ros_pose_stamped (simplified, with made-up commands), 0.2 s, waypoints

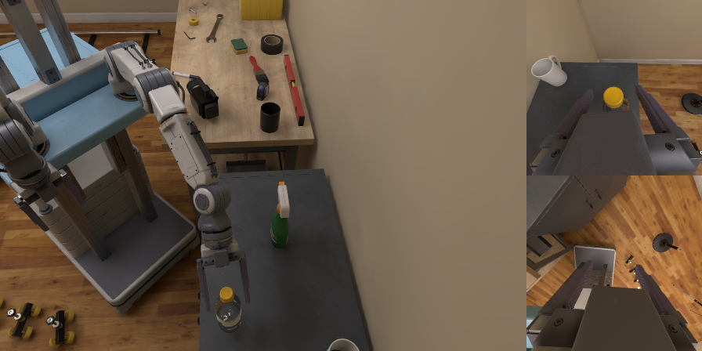R 564 -230 293, 0 0 -100, 0 -100 0, 80. L 972 -104 193, 56 -43 -71, -61 -79 0, 80. Camera 1192 -285 1015, -38 49 -78, 77 64 4
right_pose: {position: {x: 0.5644, y: -0.2299, z: 0.2930}, orientation: {x: -1.000, y: -0.001, z: 0.000, w: 0.000}}
right_gripper: {position: 0.0800}
left_pose: {position: {x: 0.9721, y: -0.1040, z: 0.1928}, orientation: {x: 0.874, y: -0.298, z: 0.362, w: 0.123}}
left_gripper: {position: 0.0800}

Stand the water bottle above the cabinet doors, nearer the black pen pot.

right_pose: {position: {x: 0.5643, y: -0.2299, z: 0.2932}, orientation: {x: -1.000, y: -0.001, z: 0.000, w: 0.000}}
left_pose: {position: {x: 0.9723, y: -0.1034, z: 0.1932}, orientation: {x: 0.877, y: -0.293, z: 0.360, w: 0.122}}
left_gripper: {position: 0.0291}
